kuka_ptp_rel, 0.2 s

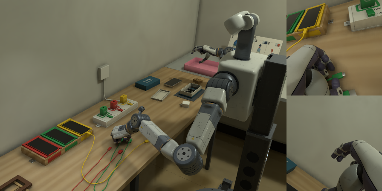R joints -21 42 53 114 90 -48 -32, 456 -521 222, 70 11 -70, 69 10 71, 69, tips 15 5 124, 23 88 126, 6 89 125, -10 40 66, -22 40 59. L joints -7 58 -7 118 36 -54 57, 487 348 0, 13 -28 -95, -95 -32 -3, 8, tips 17 -30 106, 18 -63 108, 7 -44 74, -10 -40 66, -21 -39 60. Torso joints 656. Base. Camera -246 1421 894, 45 -78 -44, -85 -52 5

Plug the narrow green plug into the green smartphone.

R: PTP_REL {A1 -0.16, A2 -0.18, A3 0.40, A4 0.21, A5 0.20, A6 -0.17, A7 -0.09}
R: GRIP(68.5)
L: PTP_REL {A1 0.97, A2 -2.39, A3 -0.05, A4 0.34, A5 -3.88, A6 -3.43, A7 3.58}
L: GRIP(8.0)
